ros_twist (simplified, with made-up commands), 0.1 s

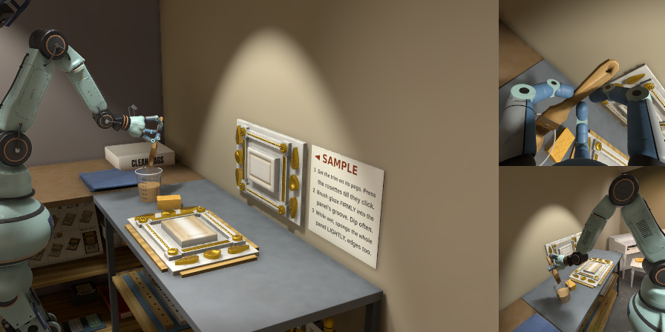R 581 152 287, 93 10 -35, 18 -96 19, 21, tips 0 -22 132, 13 13 131, -14 8 131. Base. Camera -118 -1899 755, 46 84 -27, 88 -48 1

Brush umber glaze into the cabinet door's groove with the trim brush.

twist: {linear: {x: 0.000, y: -0.002, z: -0.135}, angular: {x: 0.00, y: 0.00, z: 0.00}}
gripper: {position: 0.006}
thumb: {thumb_x: 0.000, thumb_y: 0.000, thumb_z: 0.000}
index: {index_x: 0.000, index_y: 0.000, index_z: 0.000}
middle: {middle_x: 0.000, middle_y: 0.000, middle_z: 0.000}
cmd_vel: {linear: {x: 0.000, y: 0.000}, angular: {z: 0.00}}
